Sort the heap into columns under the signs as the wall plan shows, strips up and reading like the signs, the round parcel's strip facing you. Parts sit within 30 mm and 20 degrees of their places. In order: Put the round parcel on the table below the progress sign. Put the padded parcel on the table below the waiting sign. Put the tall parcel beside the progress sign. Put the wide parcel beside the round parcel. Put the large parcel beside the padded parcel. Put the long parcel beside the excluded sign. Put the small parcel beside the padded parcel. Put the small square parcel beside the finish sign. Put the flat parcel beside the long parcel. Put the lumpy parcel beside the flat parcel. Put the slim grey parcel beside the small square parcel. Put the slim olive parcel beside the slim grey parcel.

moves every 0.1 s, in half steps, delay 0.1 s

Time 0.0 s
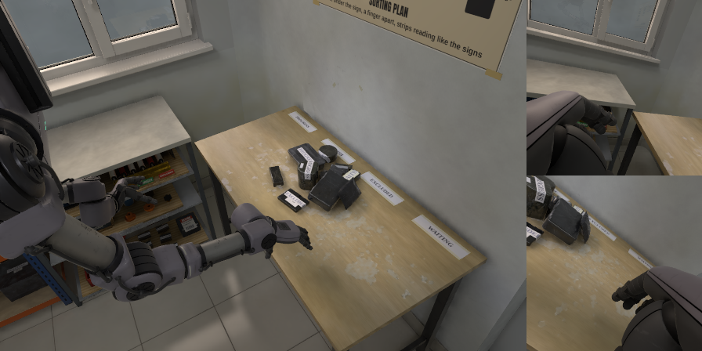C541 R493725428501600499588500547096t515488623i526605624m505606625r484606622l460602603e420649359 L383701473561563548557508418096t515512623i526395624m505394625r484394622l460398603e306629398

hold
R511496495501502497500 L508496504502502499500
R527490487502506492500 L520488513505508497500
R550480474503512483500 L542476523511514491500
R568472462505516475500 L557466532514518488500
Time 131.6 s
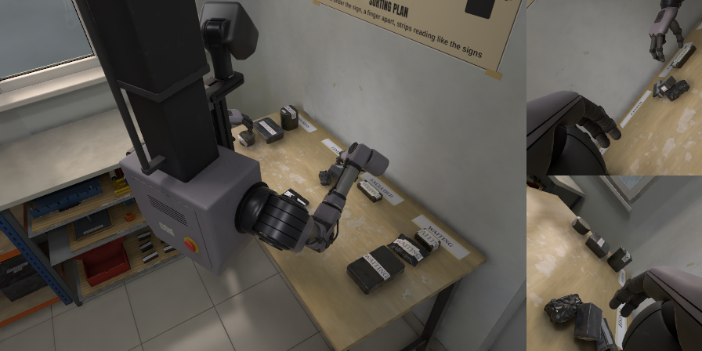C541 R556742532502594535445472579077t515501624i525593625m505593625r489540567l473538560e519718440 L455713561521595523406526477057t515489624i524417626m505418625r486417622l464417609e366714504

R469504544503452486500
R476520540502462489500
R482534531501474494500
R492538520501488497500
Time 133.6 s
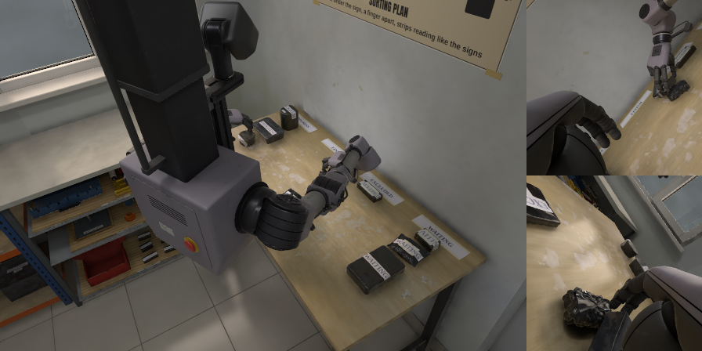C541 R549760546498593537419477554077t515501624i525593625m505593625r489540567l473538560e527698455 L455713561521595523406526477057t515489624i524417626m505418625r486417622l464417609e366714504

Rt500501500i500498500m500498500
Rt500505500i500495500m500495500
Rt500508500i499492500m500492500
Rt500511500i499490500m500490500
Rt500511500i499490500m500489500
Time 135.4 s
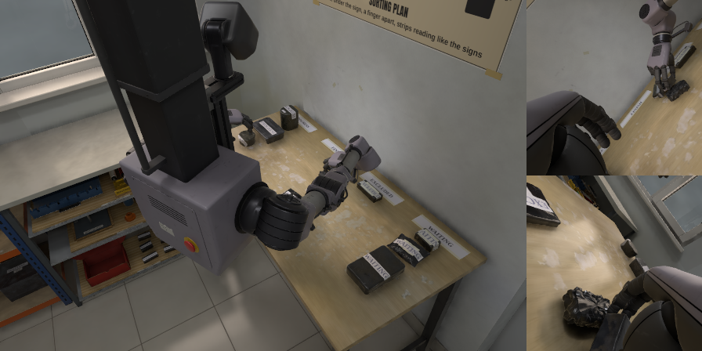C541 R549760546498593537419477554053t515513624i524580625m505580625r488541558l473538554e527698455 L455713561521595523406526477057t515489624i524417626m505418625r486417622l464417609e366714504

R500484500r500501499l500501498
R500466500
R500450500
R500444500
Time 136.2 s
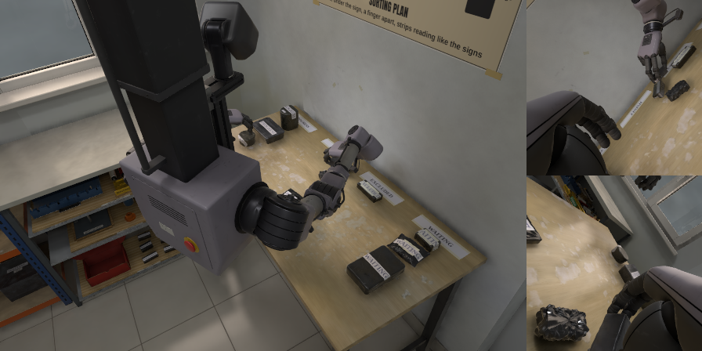C541 R548745546498593537419477554053t515513624i524580625m505580625r488542556l472539552e524703453 L455713561521595523406526477057t515489624i524417626m505418625r486417622l464417609e366714504

hold
hold
B500499496
B499495485
B497490469
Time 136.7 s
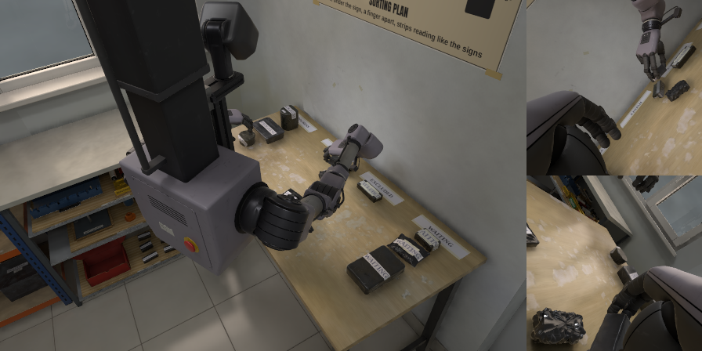C541 R549745545498593537420477555053t515513624i524580625m505580625r488542556l472539552e525703451 L456713561521595523406526477057t515489624i524417626m505418625r486417622l464417609e368714505

B496485454
R507500496 B495481441
B494479432
B493478427
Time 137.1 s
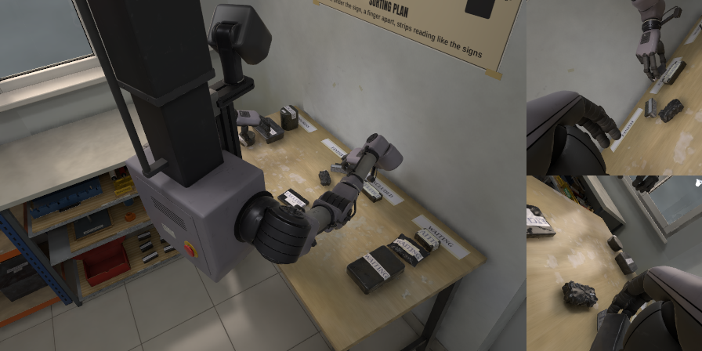C541 R571745523504593537428477566053t515513624i524580625m505580625r488542556l472539552e534702432 L481713552524595520404526491057t515489624i524417626m505418625r486417622l464417609e388714509

B494478427
B494478431
B495481440
B496485453
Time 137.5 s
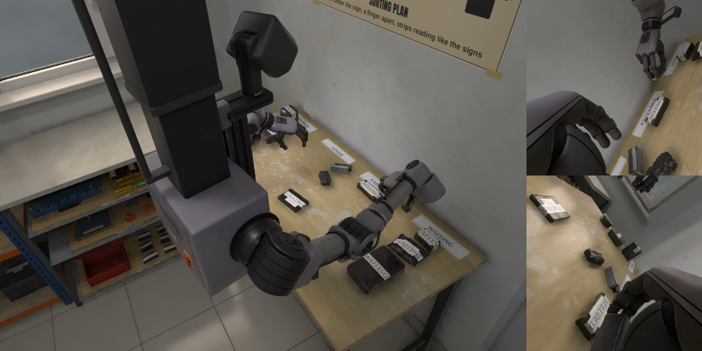C541 R597745486511593535443477579053t515513624i524580625m505580625r488542556l472539552e541702405 L514713533527595514404526511057t515489624i524417626m505418625r486417622l464417609e413714511

B497490467
B499495483
hold
hold
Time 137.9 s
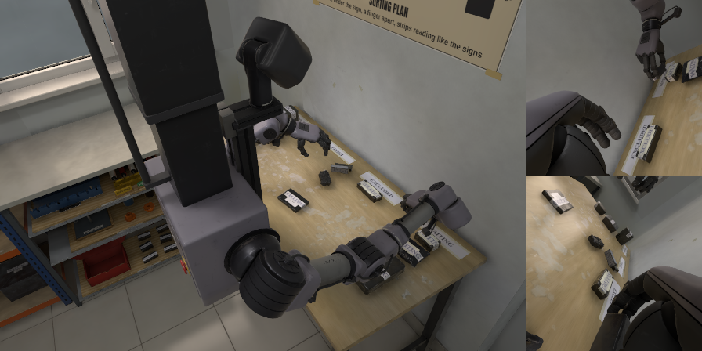C541 R605745470514593534450477583053t515513624i524580625m505580625r488542556l472539552e543702397 L526713523529595512405526519057t515489624i524417626m505418625r486417622l464417609e421714510

hold
hold
hold
hold
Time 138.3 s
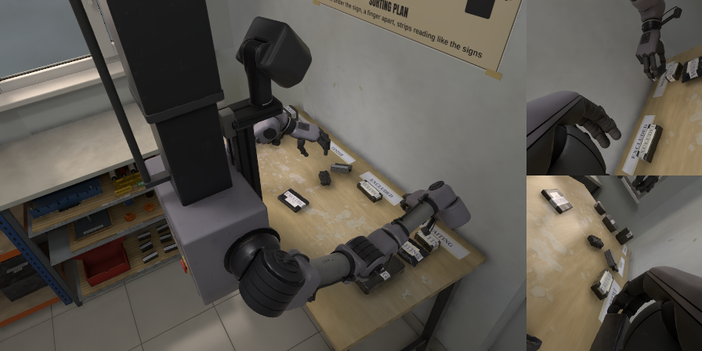C541 R604745471514593534450477583053t515513624i524580625m505580625r488542556l472539552e542702397 L526713524529595512405526519057t515489624i524417626m505418625r486417622l464417609e421714510

hold
hold
Lt500503500i500495500m500498500r500503499
Lt500511501i501488501m500491501r502520492l502511500
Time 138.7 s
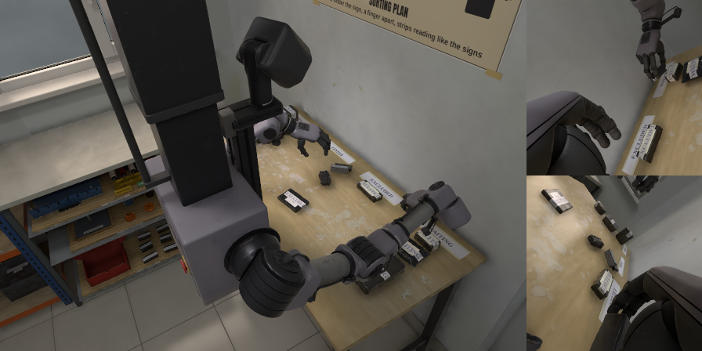C541 R604745471514593534450477583053t515513624i524580625m505580625r488542556l472539552e542702397 L526713524529595512405526519058t515490624i524416626m505417625r486418622l464417609e421714510

Lt500518500i502481500m500483501r503538474l507534490
Lt500518498i502483498m500480500r502536457l509544468
Lt500512498m500485499r501521458l506531457
Ll501510464
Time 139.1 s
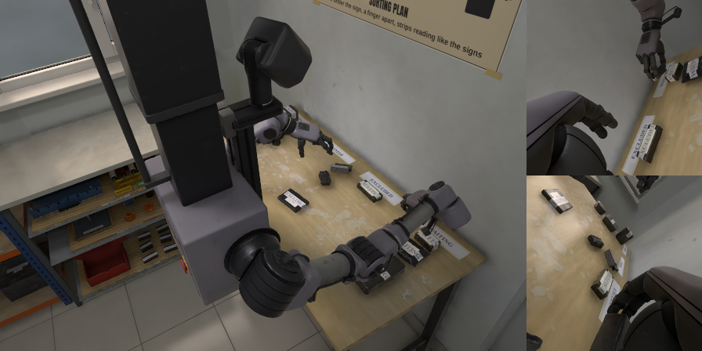C541 R604745471514593534450477583053t515513624i524580625m505580625r488542556l472539552e542702397 L526713524529595512405526519096t515510624i526395625m505396626r489460579l473463579e421714510

Ll500500482
Lr500500495l500499493
R500496500 Lt500498501i500502501m500502500r500499496l500500497
R500482500 L502498496499500498500t500495501i499506501m500506500
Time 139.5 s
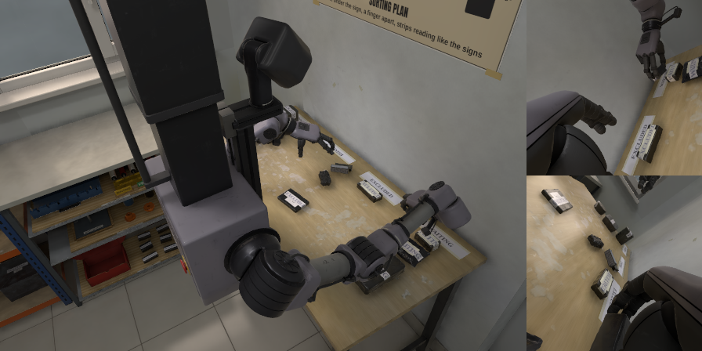C541 R604745471514593534450477583053t515513624i524580625m505580625r488542556l472539552e542702397 L526713524529595512405526519096t515512623i526395625m505394626r489460567l473462560e421714510

R497468502501502504500 L506496494498502497500t500491501i499509501m500509500
R492462503503510519500 L508494490495504496500t500489501i499509500m500511500
R486464504505516533500 L508492487494504494500t500489501m500510500
R481466503505520544500 L512490482493504493500t500498501i500500501m500499500r500500499
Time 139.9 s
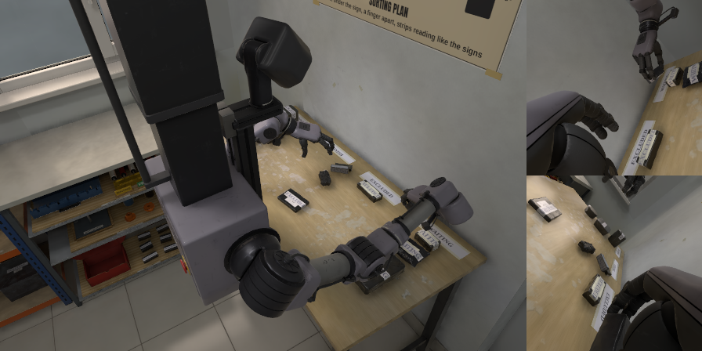C541 R602738471504594535459470586053t515513624i524580625m505580625r488542556l472539552e543702397 L528712522532594509407529520079t515500626i525406625m505406626r489460566l473462560e421714510

R477468505504522550500 L515488478492506488500t500506499i500501500m500500499r500501500
R477470505504522553500 L517486475491508487500t500507498i500504500m500503500r500501500
R476468507503520555500 L519484471488510486500t500500499i500502499m500505500r500500501
R476470507503518555500 L521482467487510484500t500494499i500502499
